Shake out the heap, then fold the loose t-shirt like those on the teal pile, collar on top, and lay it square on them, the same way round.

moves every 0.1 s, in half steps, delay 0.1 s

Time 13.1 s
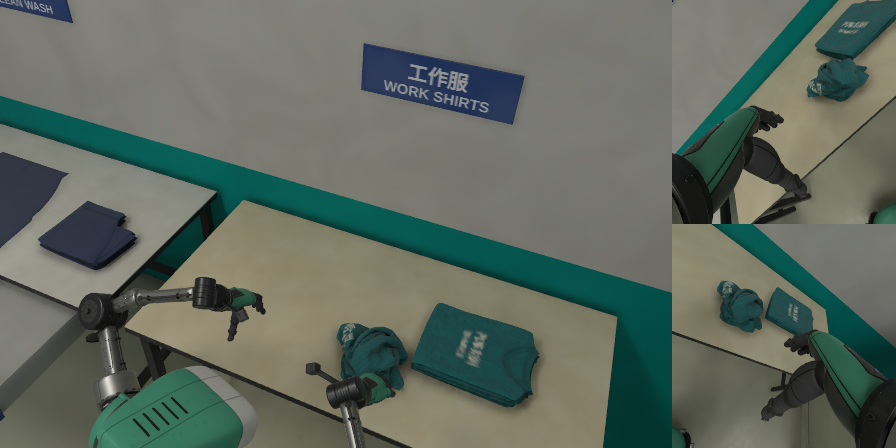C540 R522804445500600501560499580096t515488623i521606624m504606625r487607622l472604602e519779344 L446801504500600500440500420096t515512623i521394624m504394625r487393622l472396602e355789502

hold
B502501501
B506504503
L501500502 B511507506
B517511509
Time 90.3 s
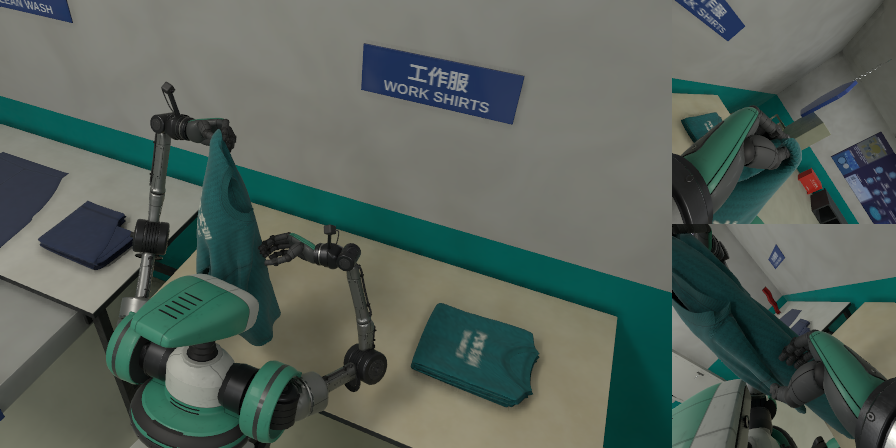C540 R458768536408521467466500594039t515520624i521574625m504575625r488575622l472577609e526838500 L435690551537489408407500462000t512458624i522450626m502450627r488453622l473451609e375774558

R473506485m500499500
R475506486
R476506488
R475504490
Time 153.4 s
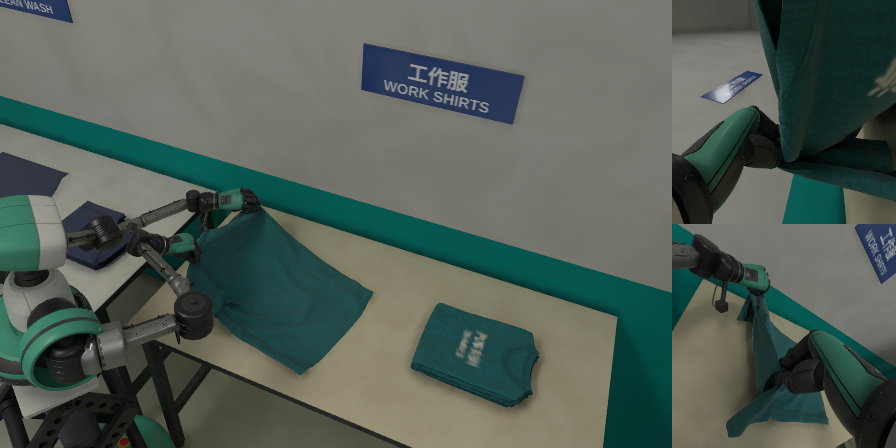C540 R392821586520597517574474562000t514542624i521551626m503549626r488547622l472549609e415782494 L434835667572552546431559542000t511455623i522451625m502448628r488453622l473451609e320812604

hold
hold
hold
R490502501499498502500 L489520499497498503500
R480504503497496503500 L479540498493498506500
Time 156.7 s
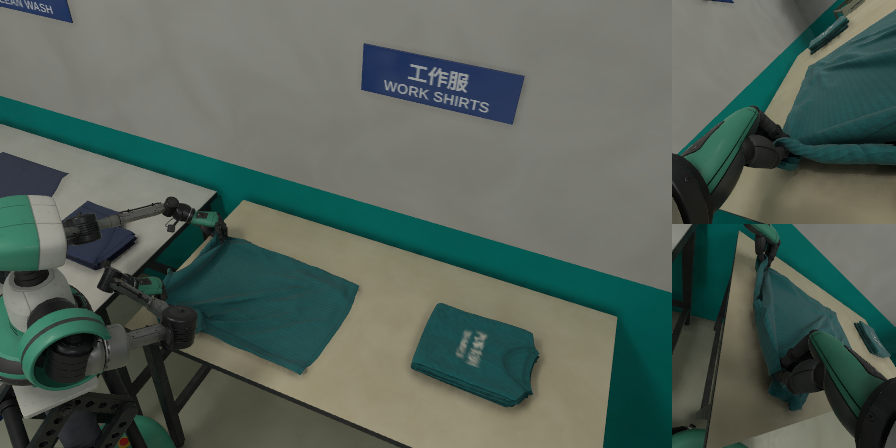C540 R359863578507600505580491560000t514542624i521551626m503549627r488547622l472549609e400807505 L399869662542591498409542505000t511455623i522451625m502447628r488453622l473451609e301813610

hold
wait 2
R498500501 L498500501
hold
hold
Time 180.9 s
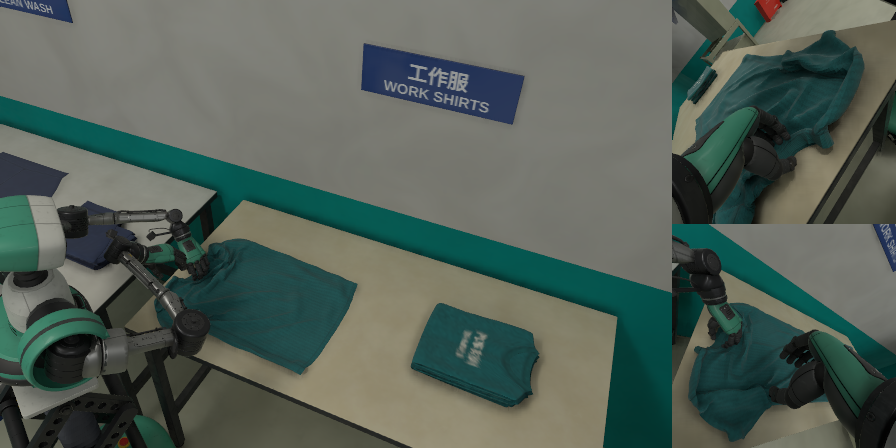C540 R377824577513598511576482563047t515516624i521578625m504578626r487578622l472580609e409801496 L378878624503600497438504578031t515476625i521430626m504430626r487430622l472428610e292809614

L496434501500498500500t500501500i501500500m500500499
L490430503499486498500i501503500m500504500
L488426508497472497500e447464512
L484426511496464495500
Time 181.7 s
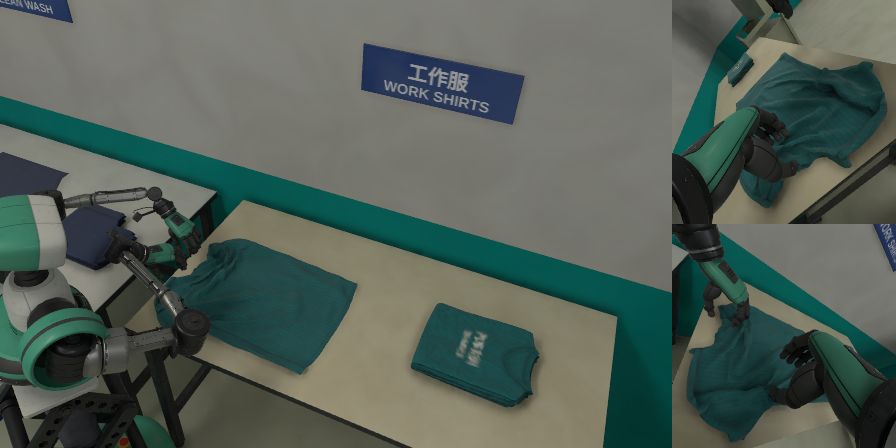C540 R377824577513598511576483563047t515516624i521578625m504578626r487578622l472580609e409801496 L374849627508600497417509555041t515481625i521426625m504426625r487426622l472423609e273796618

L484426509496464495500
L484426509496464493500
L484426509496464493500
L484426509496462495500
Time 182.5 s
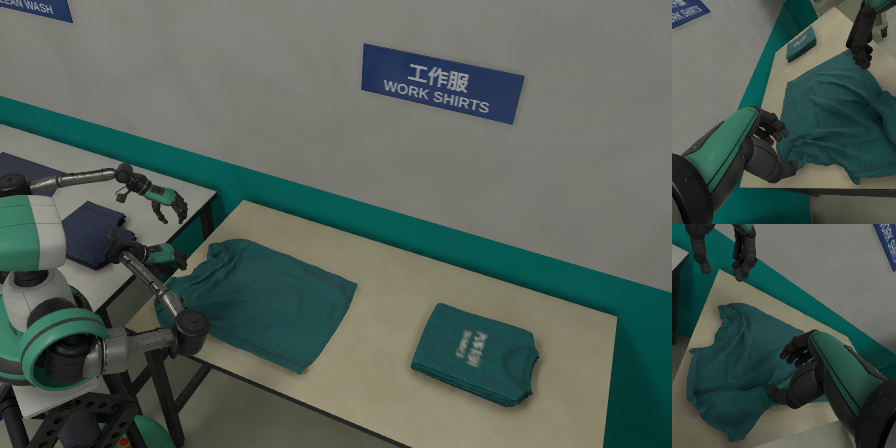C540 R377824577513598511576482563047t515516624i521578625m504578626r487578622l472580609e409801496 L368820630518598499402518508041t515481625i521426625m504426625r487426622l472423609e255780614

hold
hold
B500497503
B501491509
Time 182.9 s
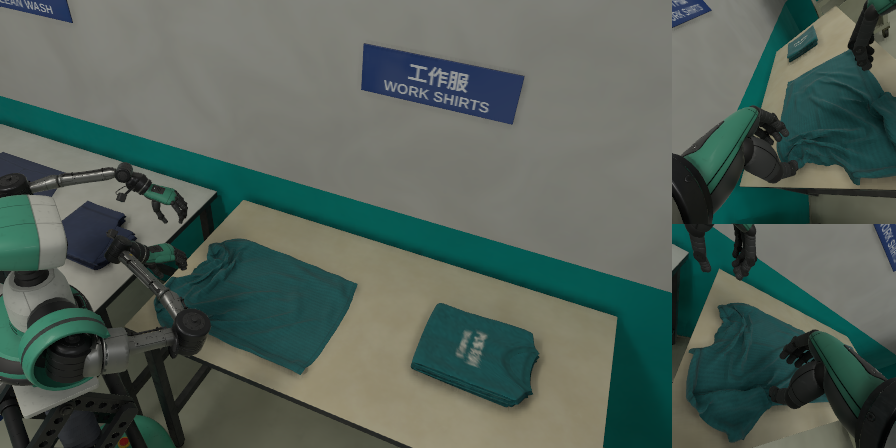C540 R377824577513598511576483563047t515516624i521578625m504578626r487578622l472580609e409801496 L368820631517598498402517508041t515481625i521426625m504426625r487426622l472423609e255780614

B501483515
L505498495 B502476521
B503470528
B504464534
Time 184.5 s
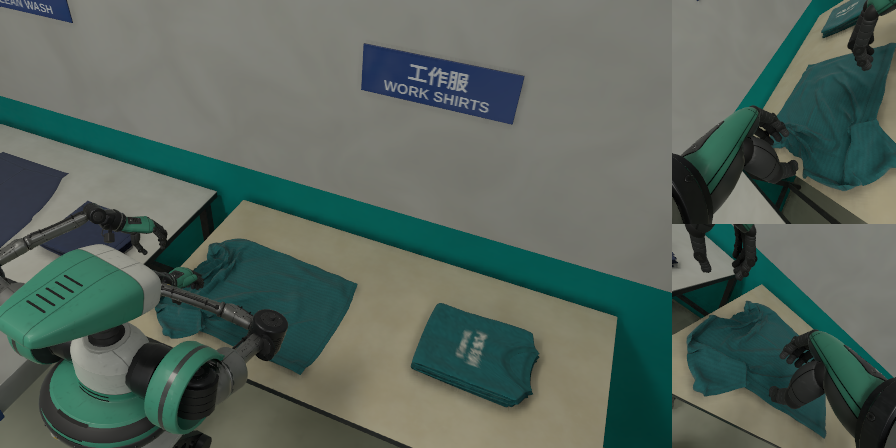C540 R394824551506598517535482592047t515516624i521578625m504578626r487578622l472580609e462801497 L360819594516598507411518459041t515481625i521426625m504426625r487426622l472423609e270780524

B509430565
B508432563
B508435560
B507439557
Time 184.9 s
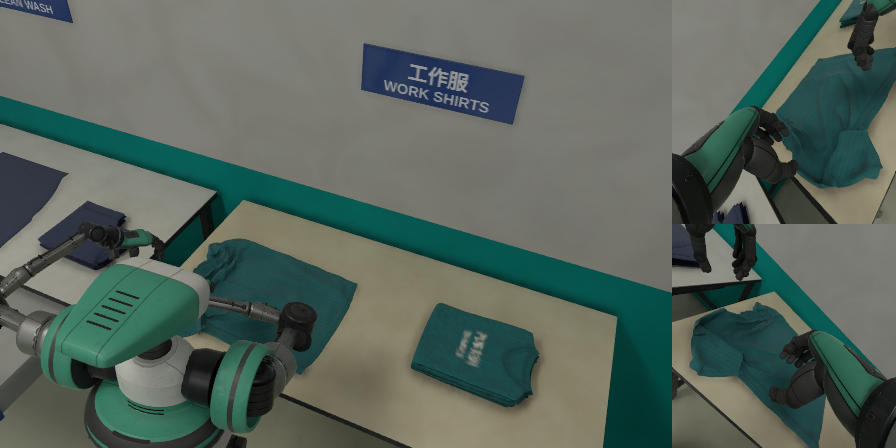C540 R404824545503598517517482597047t515516624i521578625m504578626r487578622l472580609e481801505 L363819580514598510420517443041t515481625i521426625m504426625r487426622l472423609e287780494

B507443553
B506448549
B506453544
B505458539
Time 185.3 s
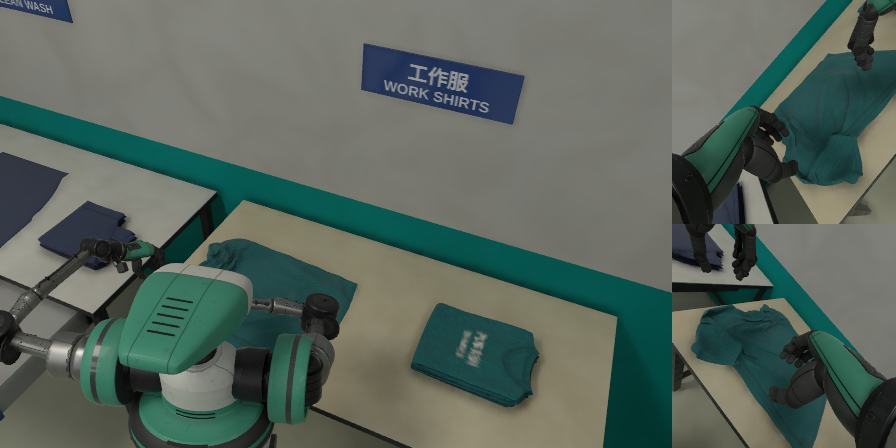C540 R412824541500598518501482598047t515516624i521578625m504578626r487578622l472580609e495801513 L366819569512598512430517431041t515481625i521426625m504426625r487426622l472423609e306780472

B503464533
B502471527
B502477521
B502484515
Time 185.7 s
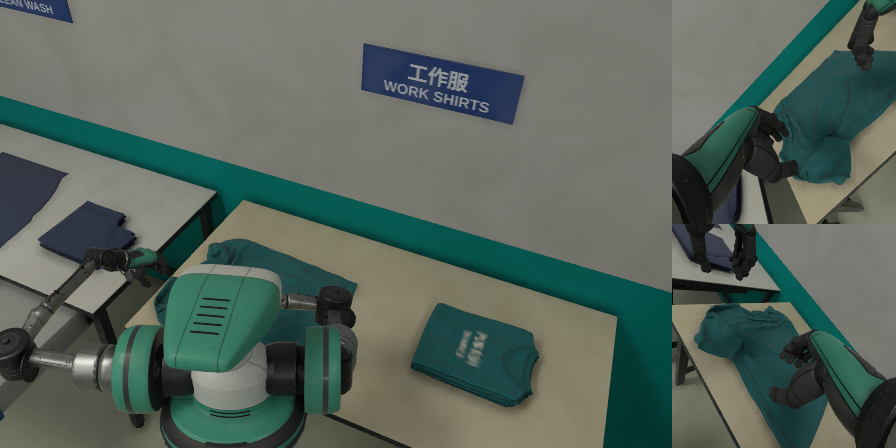C540 R418824539498598517491482598047t515516624i521578625m504578626r487578622l472580609e503801520 L370819562511598513437517424041t515481625i521426625m504426625r487426622l472423609e319780460

B501491508
hold
hold
hold
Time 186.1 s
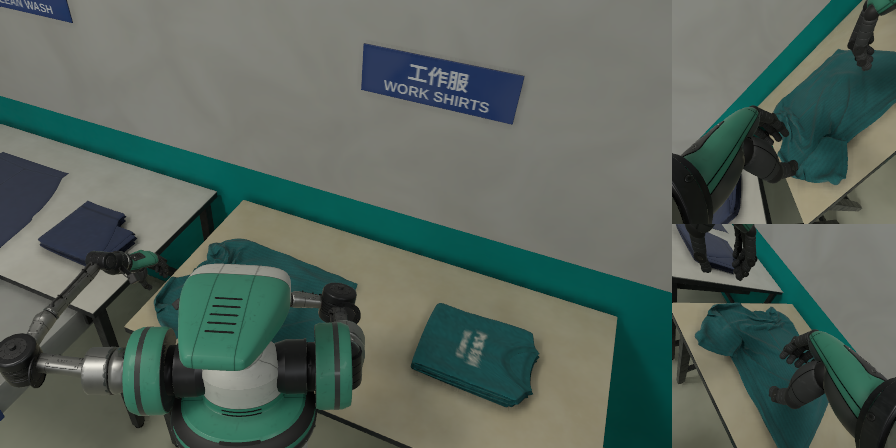C540 R420824539497598517488483598047t515516624i521578625m504578626r487578622l472580609e505801522 L371820561511598514440517422041t515481625i521426625m504426625r487426622l472423609e323780457

hold
hold
R532504525499496498500 L530502496500494500500t500502500i500498500m500498500r500497500l500498500
R561508548499490498500 L556508491498488501500t500503500i500497500m500496500r500496500l500497500
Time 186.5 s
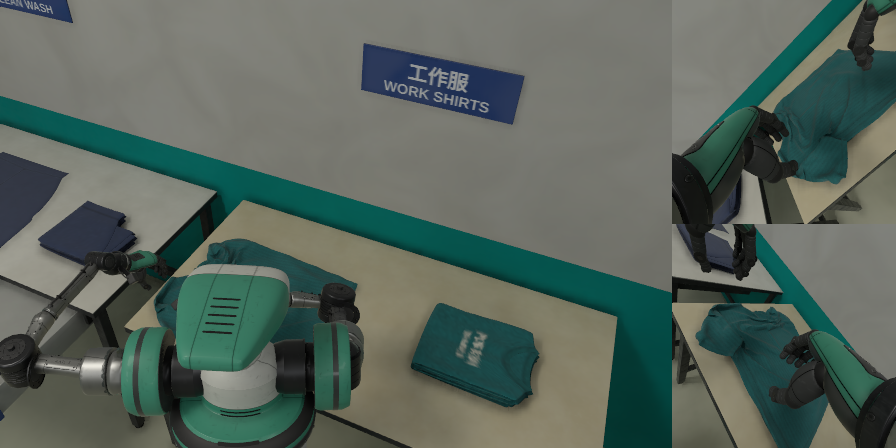C540 R420824539498598517488482598047t515516624i521578625m504578626r487578622l472580609e505801522 L370820561511598514440517422041t515481625i521426625m504426625r487426622l472423609e323780457

R578510559499488498500 L570510489499486502500m500497500
R580508559499488496500 L572508491501486502500
R578510559501490496500e590486481 L570508491500486500500
R574508558501490496500 L568508490498486501500
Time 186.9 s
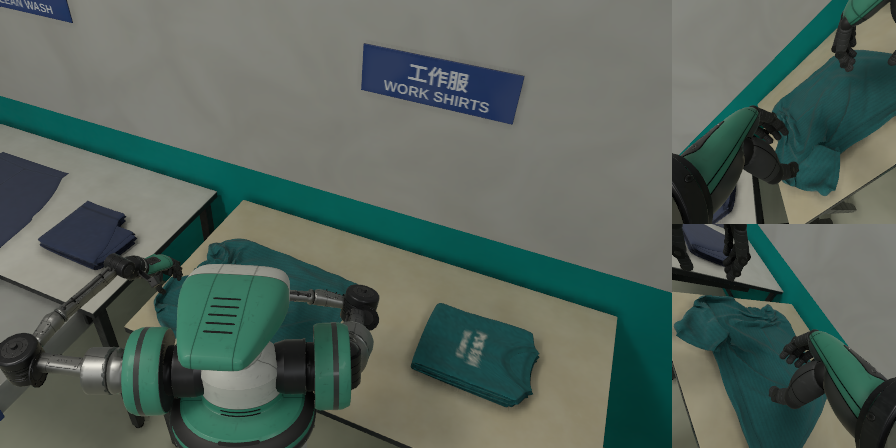C540 R434826550499599516480484597047t515516624i521578625m504578626r487578622l472580609e524801520 L383821559509599514447516417046t515484624i521423625m504422625r487422622l472420609e323782459

R574510558499488496500 L568510490498488501500
R574510558499488498500 L570510489500488500500
R576510558499490498500 L570510489500486500500
R576508558501490496500 L570508489499486502500
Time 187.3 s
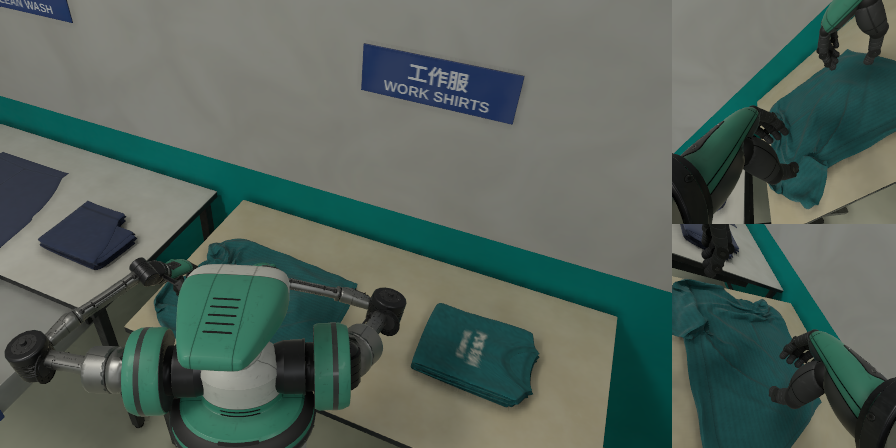C540 R450829562500599516472484595047t515516624i521578625m504578626r487578622l472580609e541799514 L398824556507599514455516412046t515484625i521423625m504422625r487422622l472420609e325787466

R574508558501488496500e554482469 L568508490499486502500
R574510558499488498500e546478471 L568508490498486501500
R574508558499490498500 L568510490498486501500
R574510558501490496500 L571512487498486501500e541532559
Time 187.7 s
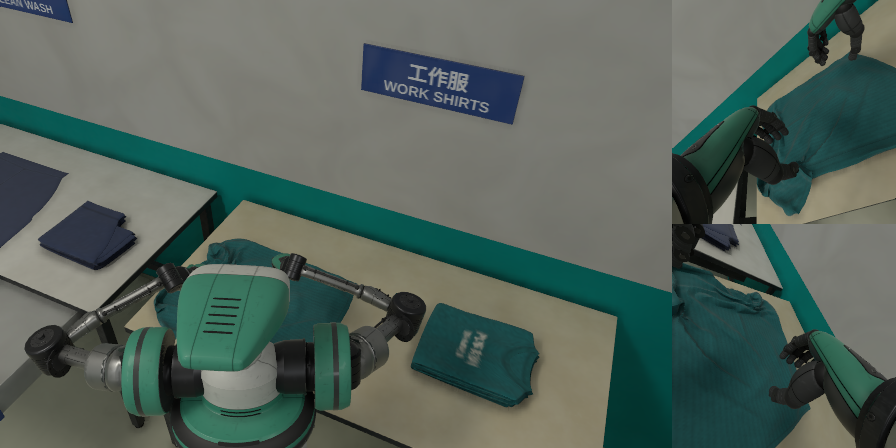C540 R466831574501599516463486592047t515516624i521578625m504578626r487578622l472580609e552795507 L412825554505599513465514407046t515484625i521423625m504422625r487422622l472420609e331795477

R572522557500488494500 L576526483498486501500
R570532558498488494500 L581538478496486501500
R565538557498490492500 L584546475494486502500
R565540557498490492500 L586546474494484502500
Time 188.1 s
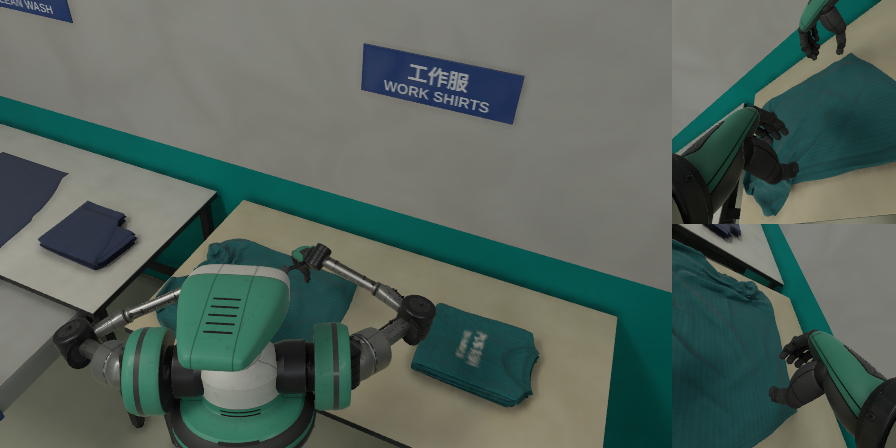C540 R482835586504599515455488589047t515516624i521578625m504578626r487578622l472580609e557794503 L428831550504599512475512404046t515484625i521423625m504422625r487422622l472420609e342804489

R565540555498488492500 L586548474494484502500
R567538554500488492500 L586548472494484502500e586538543
R565538555500490492500 L584546473494486502500
R565538555498490492500 L584544475494486502500
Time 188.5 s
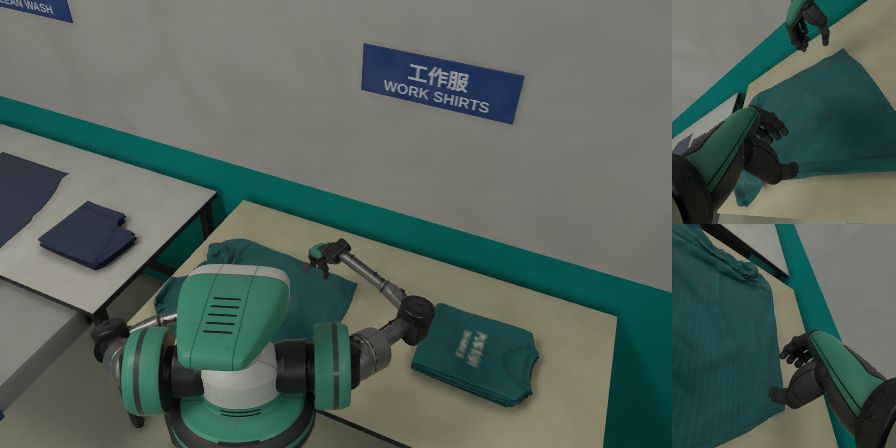C540 R496844598509599514447493585047t515516624i521578625m504578626r487578622l472580609e556794504 L446841545502600507487507401046t515484625i521423625m504422625r487422622l472420609e359814500

R565538555498488492500 L584548475494484502500
R565538557500488492500 L586548474494484502500
R565538557500488492500 L586546472494486500500e593524508
R562536551500490492500 L578542474496486499500e586518503
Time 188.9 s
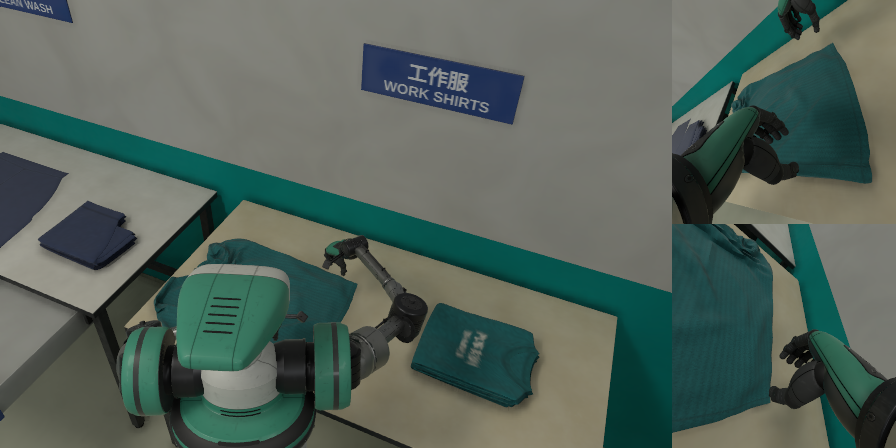C540 R510852610513598513440497580047t515516624i521578625m504578626r487578622l472580609e551796508 L464851539500600502498502400046t515484625i521423625m504422625r487422622l472420609e379821504

R538520533 L548526485498490501500
R513506511501498498500
L499500498
hold
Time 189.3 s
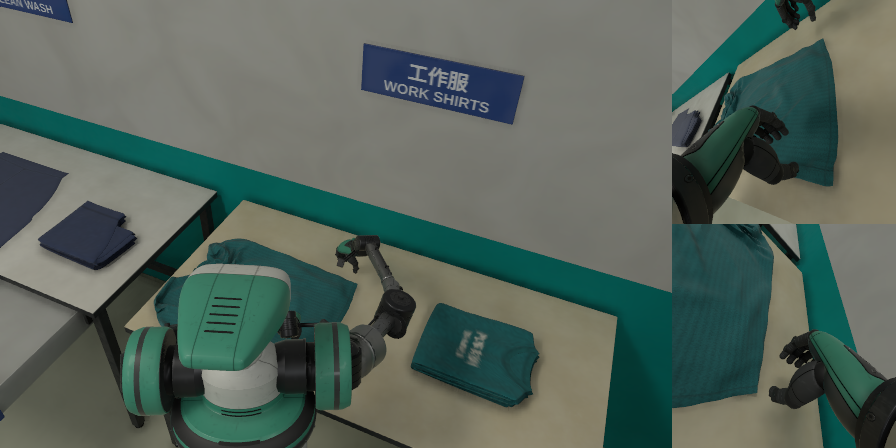C540 R519857617515598513436500577047t515516624i521578625m504578626r487578622l472580609e544798512 L475857536499600500505500400046t515484625i521423625m504422625r487422622l472420609e392824504

hold
hold
R500504500500498500500 L499502498500516500500
R498506501 L499506496500532500500
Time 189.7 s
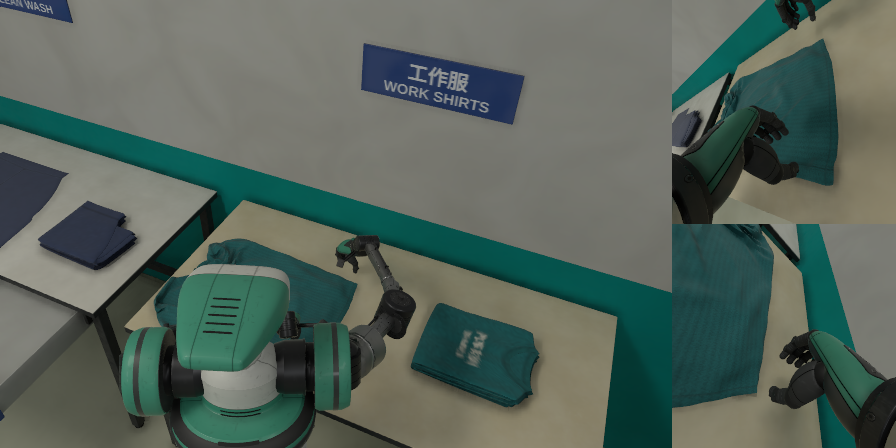C540 R519857617516598513436500577047t515516624i521578625m504578626r487578622l472580609e544798512 L475857535500600500505500400046t515484625i521423625m504422625r487422622l472420609e391824504

R496508499498498501500 L497508497500540500500
R498508499 L497508497499540498500
R499508498499498502500 L499508496498538499500
R500508500 L498508494498538501500
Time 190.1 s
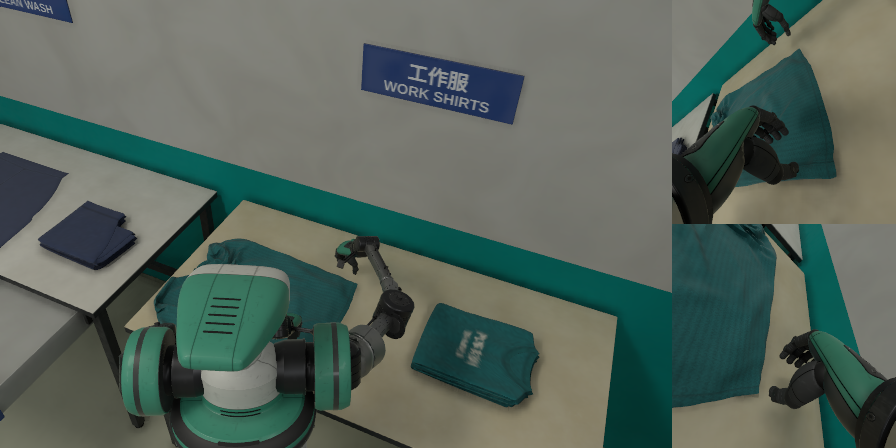C540 R519859617515598513435500576047t515516624i521578625m504578626r487578622l472580609e543798513 L474858535500600500479500402046t515484625i521423625m504422625r487422622l472420609e384822504

R500508500499498502500 L499508496500538500500
R498508499 L497508497499538498500e465482501
R498508499498498501500 L498506494499538498500
R500508500500498500500 L499506496500538500500
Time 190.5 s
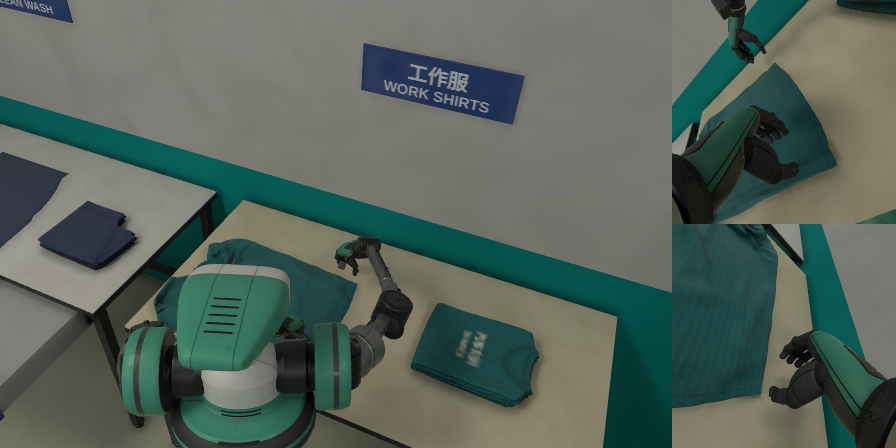C540 R519860617513598512434500575047t515516624i521578625m504578626r487578622l472580609e542799513 L474860534500600500453500412046t515484625i521423625m504422625r487422622l472420609e377820504

R500508500500496500500 L499508496500538500500
R499506498 L497508497499538498500
R498506499499498502500 L497508497498538499500
R498506501499498502500 L497508497498538501500
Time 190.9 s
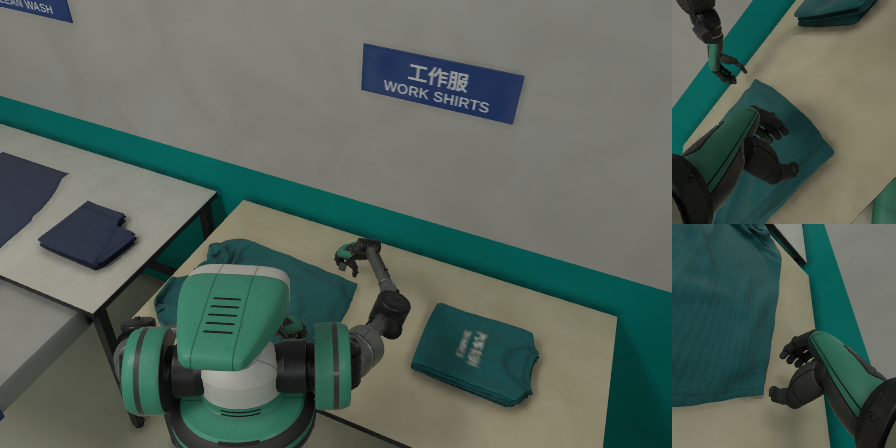C540 R518862616513598512433500574047t515516624i521578625m504578626r487578622l472580609e541800513 L474862533500600501430500429046t515484625i521423625m504422625r487422622l472420609e371817504

R498508501499498502500 L499508496500538500500
R500508500 L497508497499538498500
R499508498498498501500 L497508497499538498500
R498508499 L499506496500538500500e495476512
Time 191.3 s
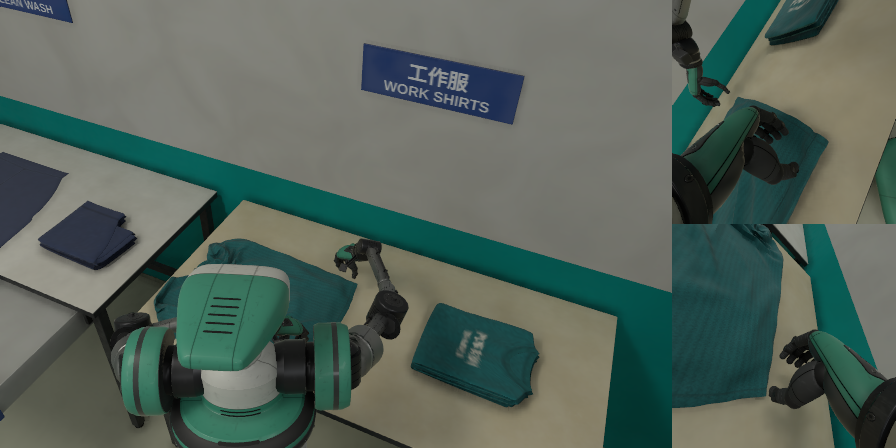C540 R518864617512599511432500573047t515516624i521578625m504578626r487578622l472580609e539801514 L474864532500600500413500451046t515484625i521423625m504422625r487422622l472420609e368813505

R498508499499498502500 L498508494498538501500
R500508500 L499506496498540501500
R500508500498498501500 L499508496500540500500
R500510500 L499510496499538498500
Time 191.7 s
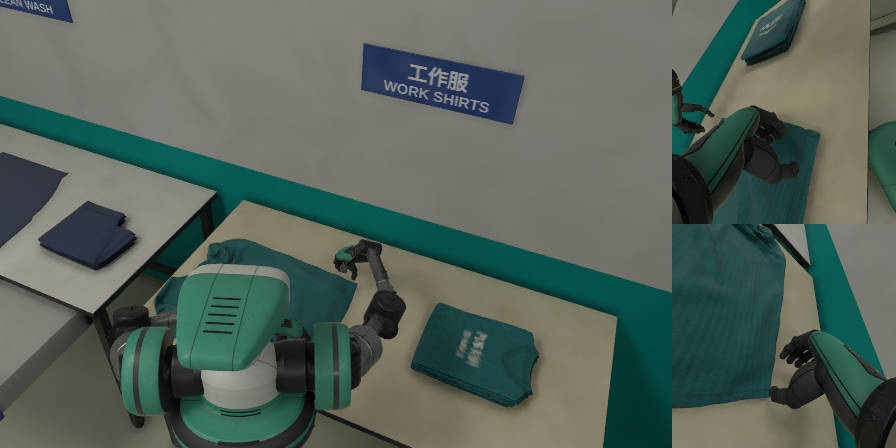C540 R518866616510599510431500572047t515516624i521578625m504578626r487578622l472580609e538801514 L473866531499600500402499478046t515484625i521423625m504422625r487422622l472420609e368809508

R498520499499496502500 L498522494499534498500
R499534496499494502500 L498532492500532500500
R499540496 L498540492500532500500
R499538498500496500500 L498540494500528500500
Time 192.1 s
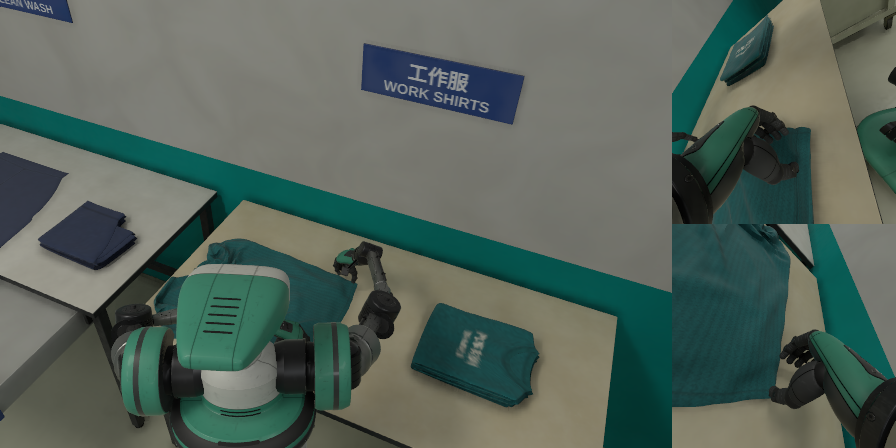C540 R517870616509599509429500570047t515516624i521578625m504578626r487578622l472580609e534803516 L473870530500600500400500504046t515484625i521423625m504422625r487422622l472420609e370809508

R499528498 L500530494500518500500
R498518499 L499518498
R500514500500500500500 L499514498
R500514500 L500514500
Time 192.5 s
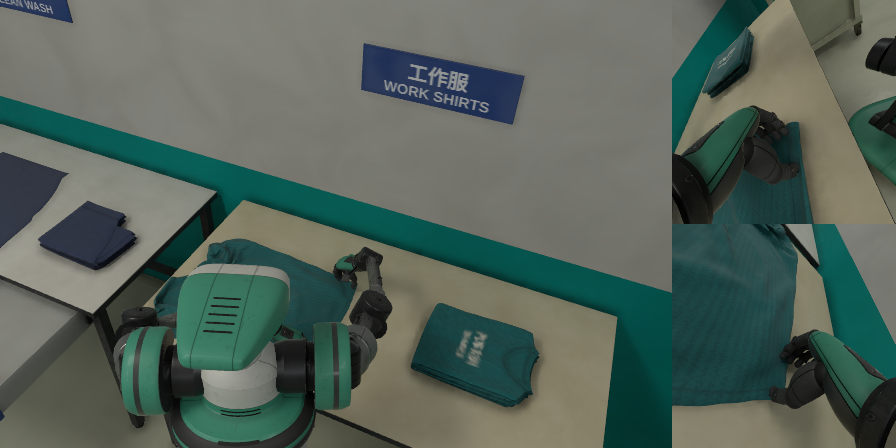C540 R517877616509599509427500569047t515516624i521578625m504578626r487578622l472580609e528804517 L473877529500600500402500518046t515484625i521423625m504422625r487422622l472420609e372812508

hold
Li500499500
hold
hold
Lm500499501
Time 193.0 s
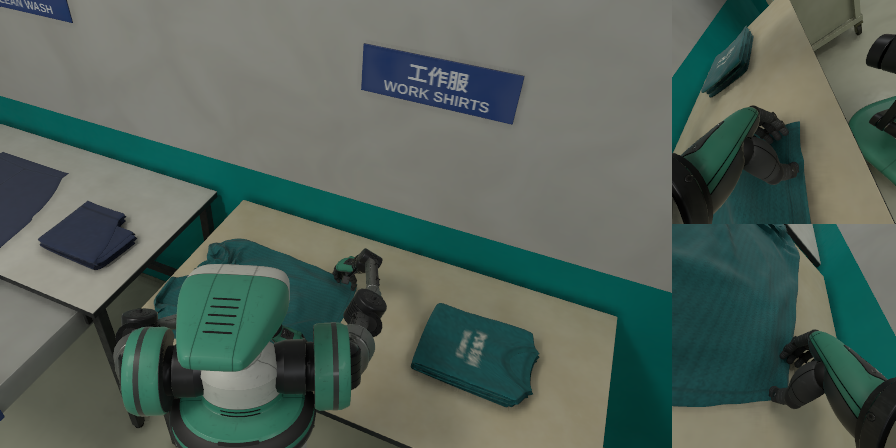C540 R517878615508599509427500569047t515516624i521578625m504578626r487578622l472580609e525804518 L473878529501600500402500518046t515484624i521423625m504423625r487422622l472420609e373812508

Rt500503500i500497500m500497500r500497500l500497500 Lt500497500i500502501m500502501r500503500l501502500
R499504498t500505500i500495500m500494500r500495500l500495500 Lt500495500i500504500m500505500r500505500l501504500
R499506496t500505500i500495500r500495500l500495500 L498504501t500495500i500505500m500505500
Rt500505500i500495500m500494500r500495500l500495500 L498504501t500495500i500506500m500505500r500505500l500504500
R499504498t501505500i500495500m500494500r500495500l500495500 Lt500495500m500505500r500505500l500504500
Rt501505500i500495500m500494500r500495500l500495500 Lt500495500i500505500m500505500r500505500l500504500
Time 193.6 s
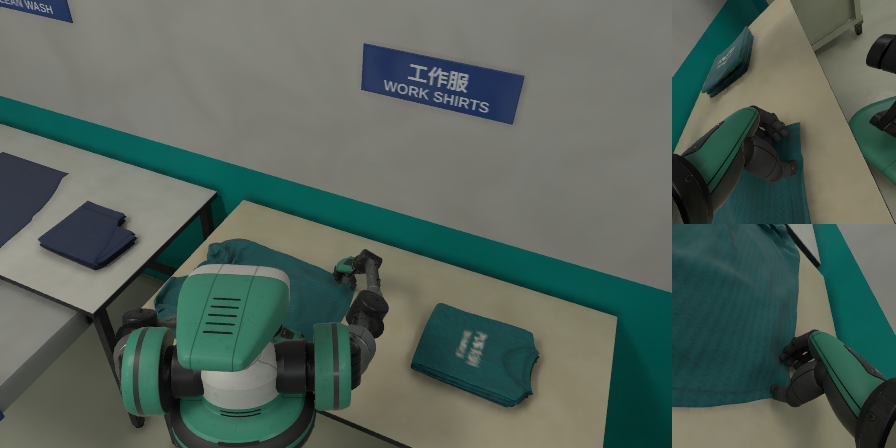C540 R517879615508599509427500569038t514520625i521574625m504572626r488572622l472575609e526804518 L473878529501600500402501518038t515480625i521427626m504427625r487427622l473425609e373812508

R498504499t501505500i500494500m500494500r500495500l500495500 L499504502t500495500i500506500m500505500r500505500l500504500
Rt500505500i500494500m500494500r500495500l500495500 Lt500495500i500507500m500505500r500505500l500504500
Rt500505500i500494500m500494500r500495500l500495500 Lt500494500i500507500m500505500r500505500l500505500
R499504498t500506500i500494500m500494500r500495500l500495500 Lt500494500i500507500m500505500r500505500l500505500
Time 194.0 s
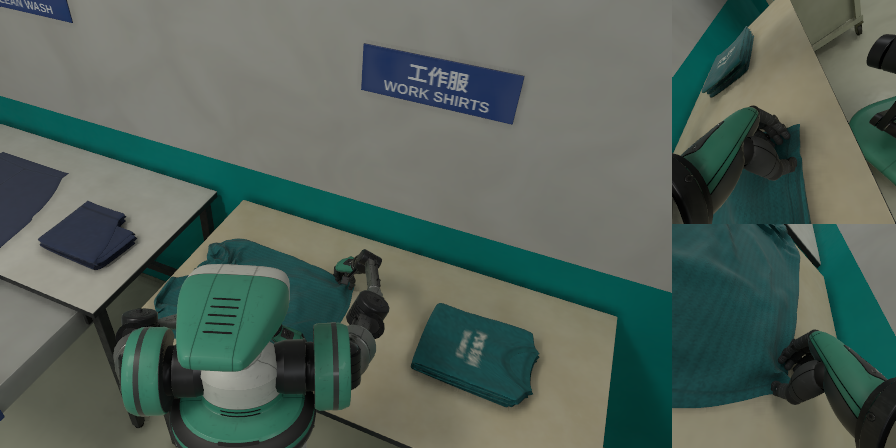C540 R517879615508599509427500569026t515525625i521568626m504564626r488566622l472568609e527805517 L473878529501600500402501518028t515475625i521432626m504433626r487434622l473430609e373812508

Rt500506500i500493500m500494500r500495500l500495500 L497504503t500494500i500508500m500506500r500505500l500505500
Rt500506500i500493500m500494500r500495500l501495500 Lt500493499i500508499m500506499r500505500l500506500
R501504498t500506499i500492499m500494499r500495500l501495500 Lt500493499i500509499m500506500r500505500l500506500
Rt500506499i500492499m500494499r500495500l500495500 L499504502t500493499i500508499m500505500r500505500l500506500
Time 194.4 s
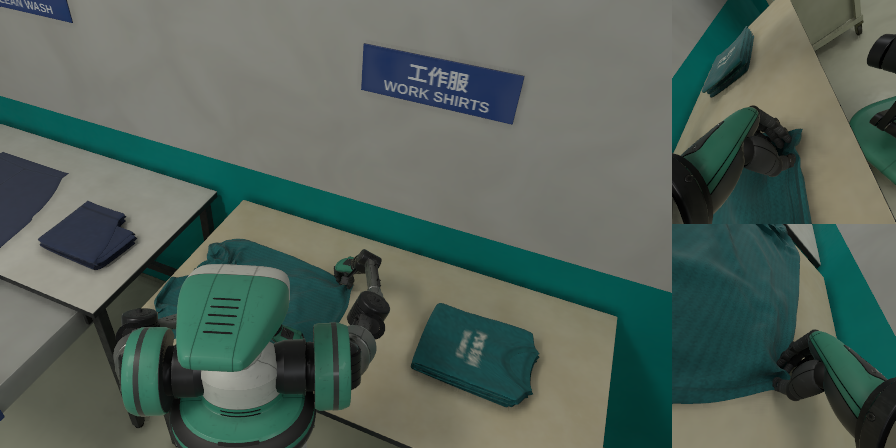C540 R516878615508599509427500569013t515531625i521562626m504557626r487560622l472562609e527805517 L473878530501600500402501518015t515469625i521439626m504440625r487440622l473436610e373812508

R501504498t500506499i500492499m500494499r500495500l500495500 Li500507500m500505500r500505500l500506500
Rt500505500i500493499m500495500r500495500l500495500 Lt500495500i499507500m500506500r500505500l500506500
R499504498t501505500i500493499m500495500r500495500l500495500 Lt500495500i499507499m500505500r500506500l500506500
Rt501501500r500494500l500495500 L499504502t500494500i500507498m500506500r501506500l500506500
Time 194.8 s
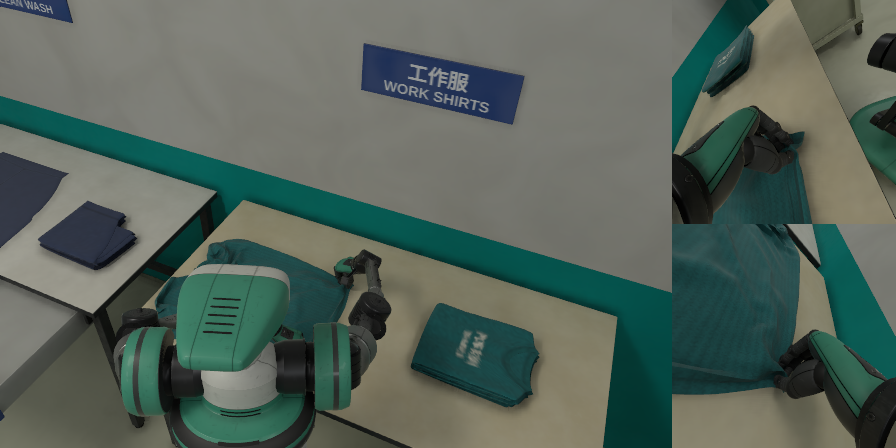C540 R516878615508599509427500569004t514534625i521555626m504551626r487553622l472555609e528805517 L473878530501600500402500518003t515464625i521446627m504446626r487446622l472444610e373812508

Rt502519494i499488496m501494497r500495500l500495500 Lt500492499m500506499r501505500l500505500
Rt504536484i498480491m501489494 L499502502t502481493i499512495m500505497
R499504498t507546474i498475487m502486492 Lt504465483i497520490m501510494
Lt506454473i495527486m502513492
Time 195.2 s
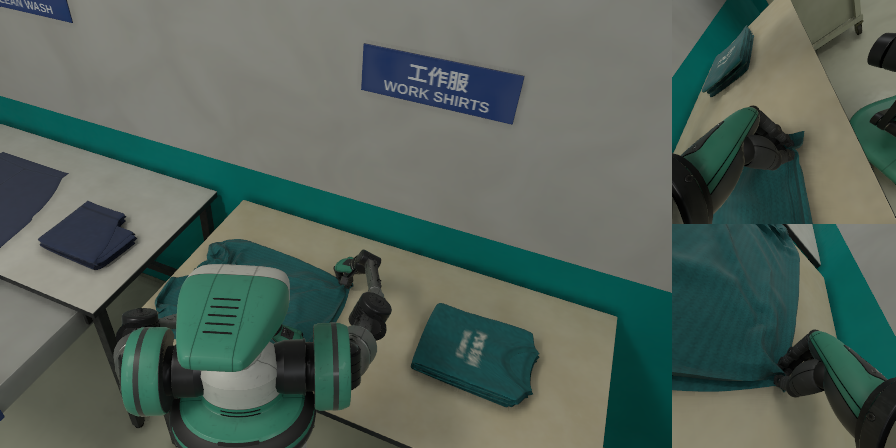C540 R516878615508599509427500569001t514535625i521552626m503550626r487547622l472549609e528805517 L473878530500600500402500518000t515463626i522449626m504450626r488452622l472451610e373812508

hold
Rt507544475i497475487 Lm502512494
hold
hold
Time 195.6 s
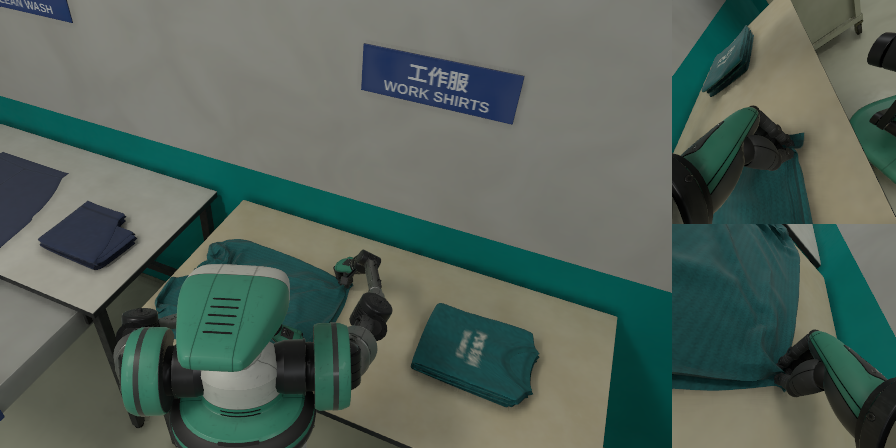C540 R516878615508599509427500569000t514536625i521552626m502550626r487547622l472549609e529805516 L473878530500600501402500518000t515461625i522449626m503451625r488453622l472451610e373812508

hold
R494476502504502505500 L493476504499496496500m501512493
R488448503507504511500e557492480 L487446506498494492500e469478500
R484430502508504512500 L483430507500492492500
